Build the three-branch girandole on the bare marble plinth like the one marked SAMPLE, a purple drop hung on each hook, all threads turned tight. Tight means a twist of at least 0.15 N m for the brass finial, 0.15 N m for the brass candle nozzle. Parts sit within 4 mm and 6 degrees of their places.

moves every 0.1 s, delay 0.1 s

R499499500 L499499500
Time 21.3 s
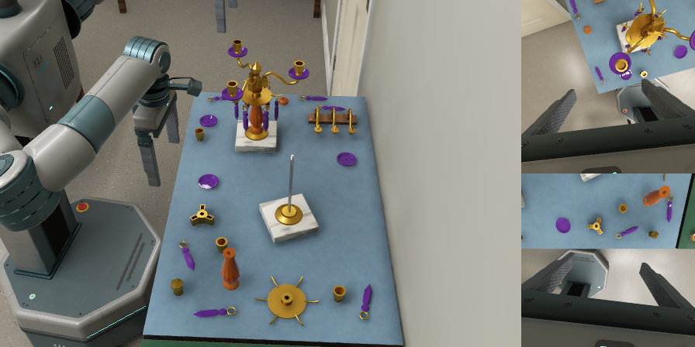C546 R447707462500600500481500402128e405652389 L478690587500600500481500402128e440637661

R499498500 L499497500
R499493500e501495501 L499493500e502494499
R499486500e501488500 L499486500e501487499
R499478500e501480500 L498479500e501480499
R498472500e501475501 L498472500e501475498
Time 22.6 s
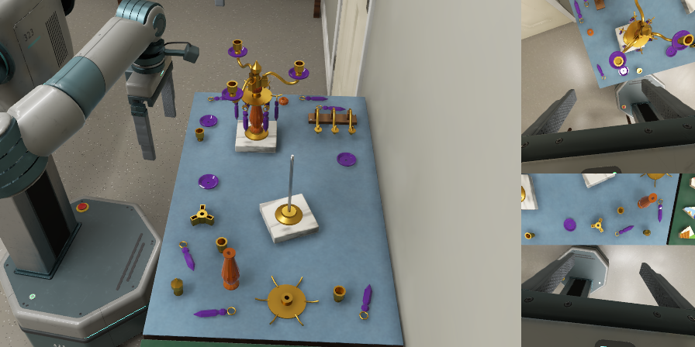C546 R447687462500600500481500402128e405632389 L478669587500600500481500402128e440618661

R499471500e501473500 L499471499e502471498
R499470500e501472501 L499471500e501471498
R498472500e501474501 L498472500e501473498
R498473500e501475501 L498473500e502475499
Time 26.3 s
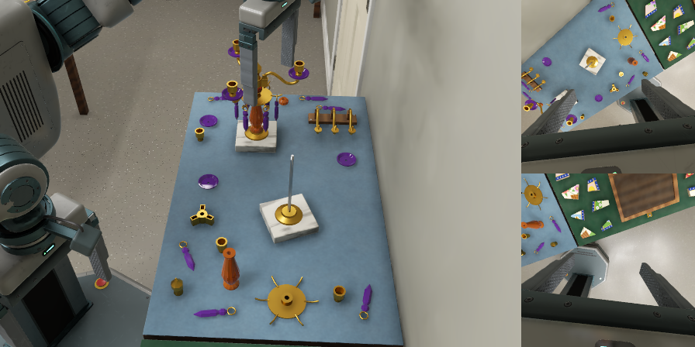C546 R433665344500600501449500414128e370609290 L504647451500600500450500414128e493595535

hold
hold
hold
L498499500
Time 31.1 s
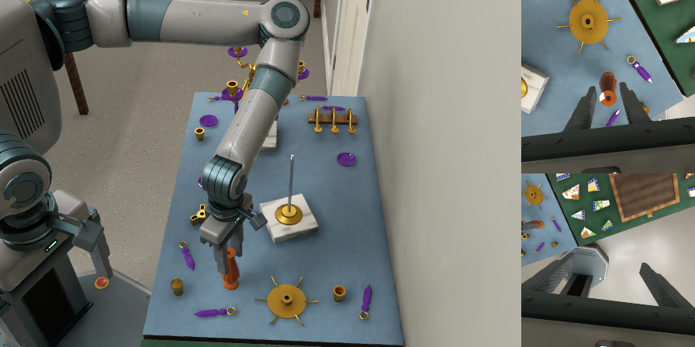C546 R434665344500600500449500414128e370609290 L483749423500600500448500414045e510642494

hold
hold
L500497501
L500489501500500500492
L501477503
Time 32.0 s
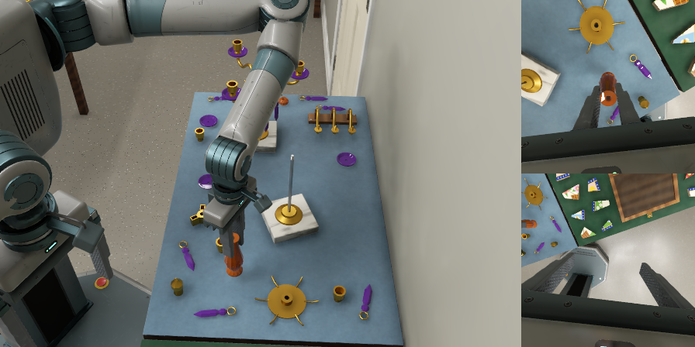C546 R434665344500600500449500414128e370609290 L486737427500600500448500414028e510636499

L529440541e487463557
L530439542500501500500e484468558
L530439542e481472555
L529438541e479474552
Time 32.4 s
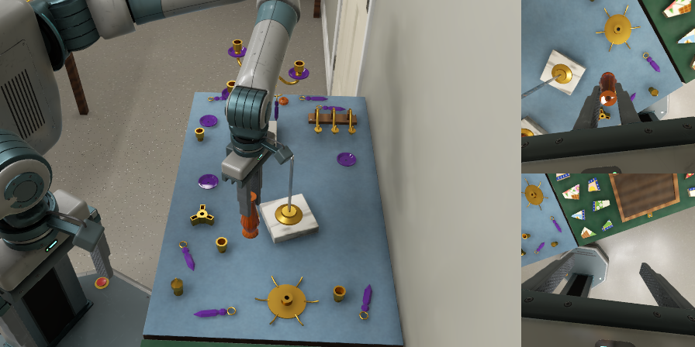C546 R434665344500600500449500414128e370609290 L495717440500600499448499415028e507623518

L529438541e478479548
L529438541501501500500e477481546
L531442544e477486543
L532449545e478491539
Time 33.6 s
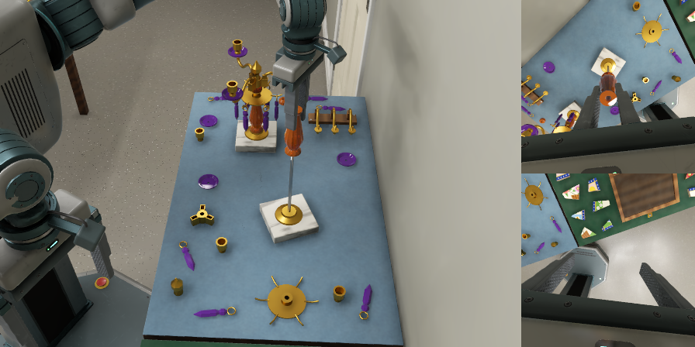C546 R434665345500600500449500414128e370609290 L518687471500600500447500415028e491616551

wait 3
L498498499
hold
hold
L497503499499500499500
L497507500
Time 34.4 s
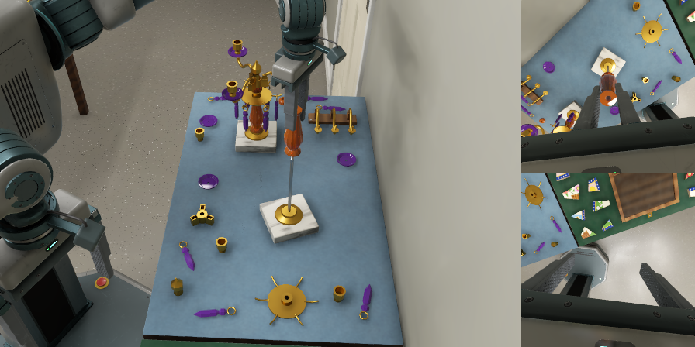C546 R434665345500600500449500414128e370609290 L518687470500600500447500415028e491616551

L497511500
L498514501
L498523500
L499532500
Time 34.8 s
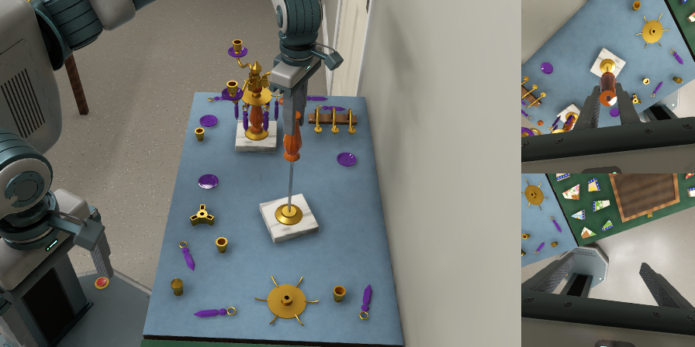C546 R434665345500600500449500414128e370609290 L518691471501600499447500415028e491617552

L498544500e505514497
L499550499e506516496
L498554500e507515493
L498555499
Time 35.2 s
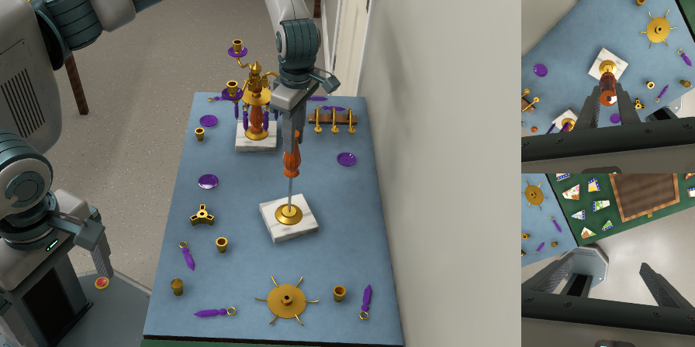C546 R434665345500600500449500414128e370609290 L518706471501600499447500415028e492622551

L498555500
L498555499
L498553499
L498549499
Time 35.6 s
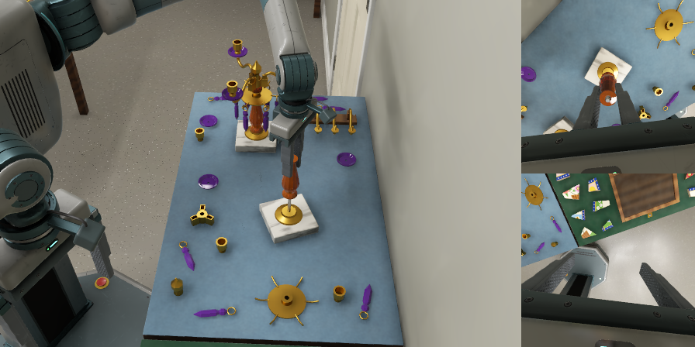C546 R434665345500600500449500414128e370609290 L518725470500600499447500415028e495628548

L498539500e507515489
L498528500e506509490
hold
L499505500
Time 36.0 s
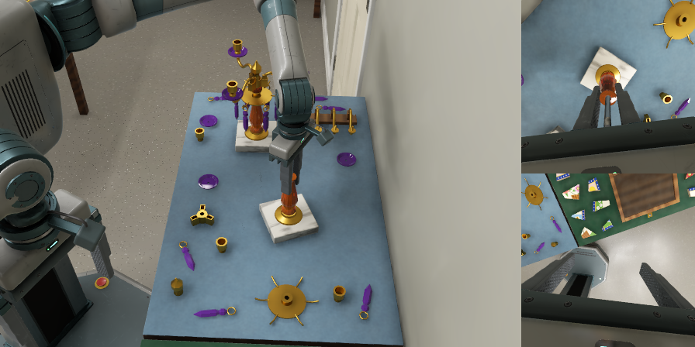C546 R434665345500600500449500414128e370610290 L518738470500600499447500415028e497633545

hold
hold
hold
L498499500500500500516
hold
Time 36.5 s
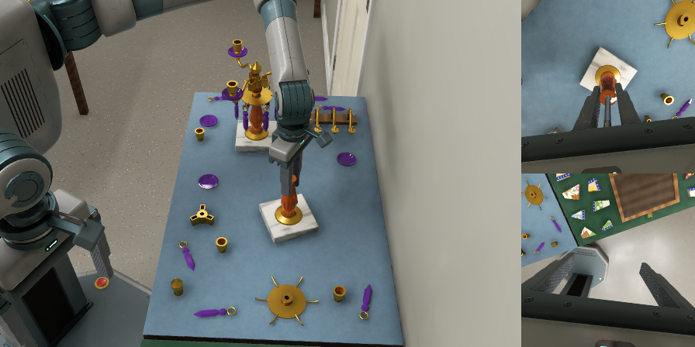C546 R434665345500600500449500414128e370609290 L518739470501600499447500415028e497634545

hold
L499499500
L499498500
L499491500
L499481500
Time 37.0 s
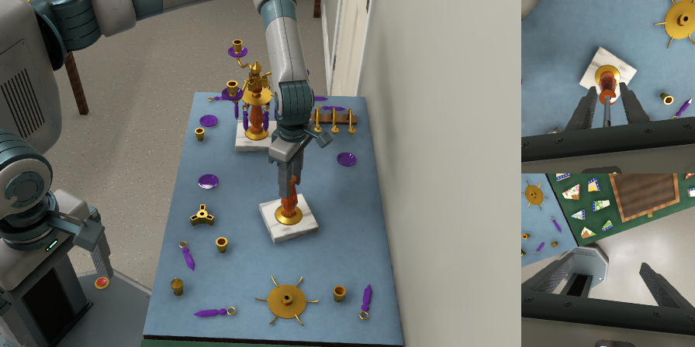C546 R434665344500600500449500414128e370609290 L518739470501600499447500415044e497634545

L499465500
L499451500
L499439500
L499435500e492475510
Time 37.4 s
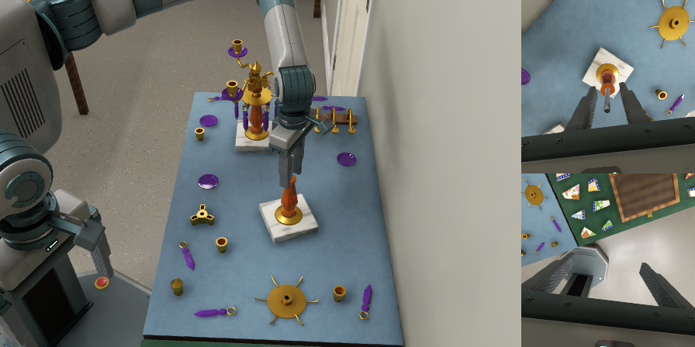C546 R434665345500600500449500414128e370609290 L518727470501600499447500415044e496631547

L498441497
L499453492
L499468478
L500481461
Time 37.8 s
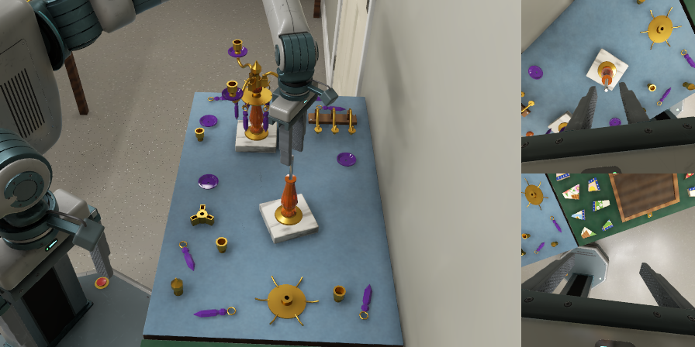C546 R434665345500600500449500414128e370609290 L518709469501600499447500415044e493624550

L499498445
L498515434e530496435
L497531432e530505428
L496543434e526512429
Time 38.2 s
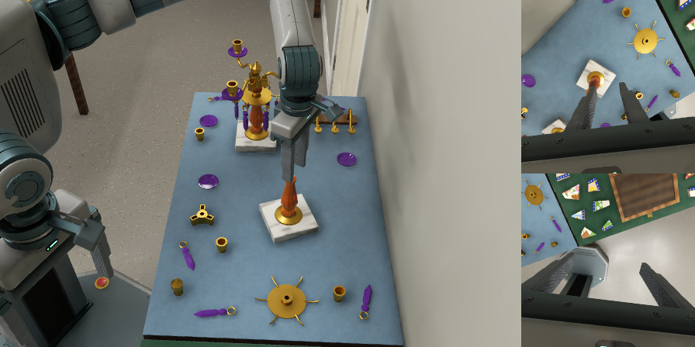C546 R434665344500600500449500414128e370609290 L518709451500600500447500415044e500620536

L495551438
L495556441499501500500
L495558444
L495560446
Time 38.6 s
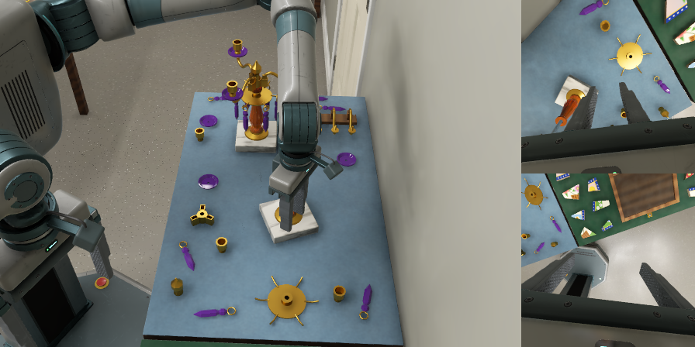C546 R434665344500600500449500414128e370610290 L517726431500600500446500416044e508626512

L495562449e505539437
L495562454
L496557466
L497549480
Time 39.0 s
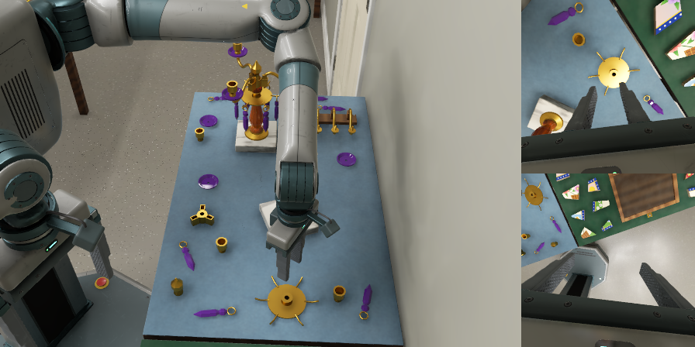C546 R434665344500600500449500414128e370609290 L515746414499600500446500416044e510638492

L498532492
hold
hold
L500500501
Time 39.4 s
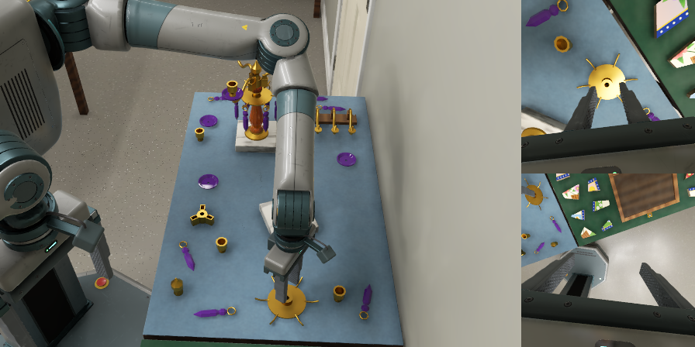C546 R434665344500600500449500414128e370609290 L514757410500600500446500416044e510647485

hold
hold
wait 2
L500499502
hold
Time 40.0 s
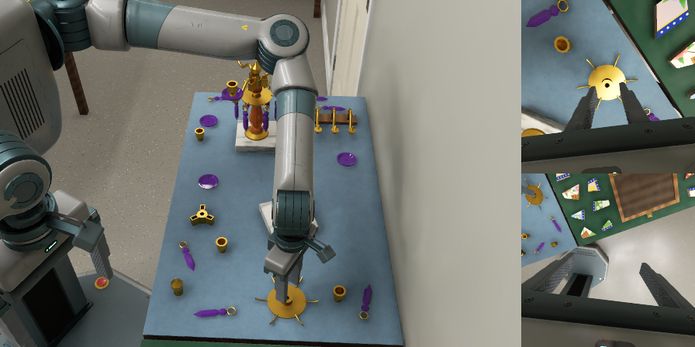C546 R434665344500600500449500414128e370609290 L515757410500600499446500416044e510647485

hold
hold
L500513501
L499527501501501500500
L499534501e496522487
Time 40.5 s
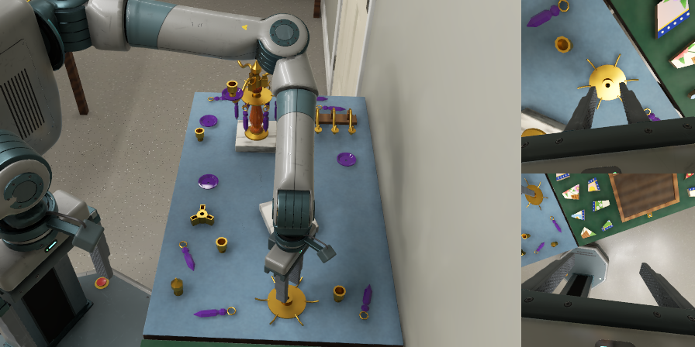C546 R434665344500600500449500414128e370609290 L515757411500600499446500416044e510647485

L499530501e496520490
L500518500e497511494
L499508501e499506495
hold
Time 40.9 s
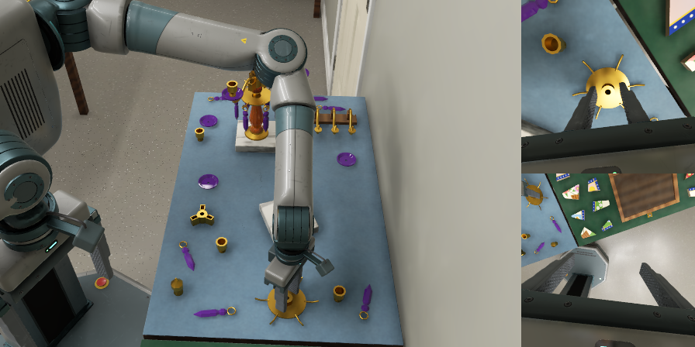C546 R434665344500600500449500414128e370609290 L515768411500600500445500416044e508654482

hold
hold
hold
L499499501500500500474
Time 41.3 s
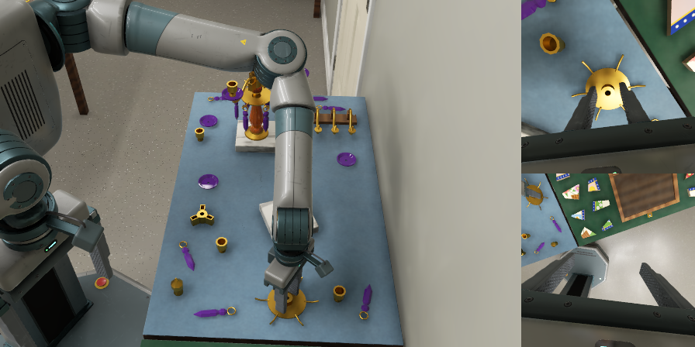C546 R434665344500600500449500414128e370609290 L515768411500600500445500416044e509653482

hold
hold
hold
L499493501
L499482502500500500492
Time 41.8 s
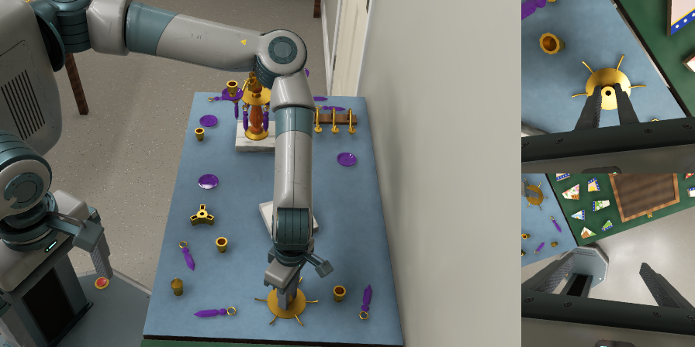C546 R434665344500600500449500414128e370609290 L515768411500600500445500416025e509653482

L499466508
L497451519
L495440531e505460538
L493434540e503455547
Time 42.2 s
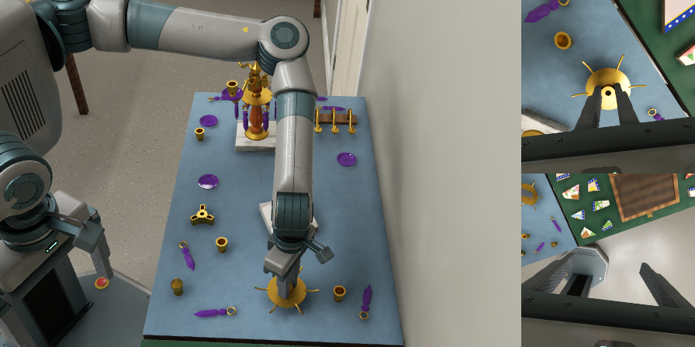C546 R434665344500600500449500414128e370609290 L514758414500600500445500416025e510648486

L492431544500501500500
L491429545500503500500
L492429546500509500500
L493429547501517501500e488462555
